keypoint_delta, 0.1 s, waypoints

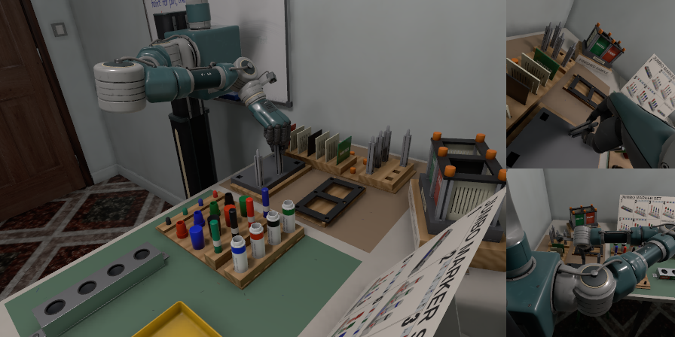R 39 383 844, 1 100 -2, 72 -2 -70, 6, tips 15 31 124, 16 60 126, 6 45 64, -10 42 57, -22 42 51. Base. Camera 490, -4 46 89, 100 8 0

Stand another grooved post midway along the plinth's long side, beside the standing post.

R502495501491501504502501493t500494500i499507499m500499501r501499501l500499501 B500500500
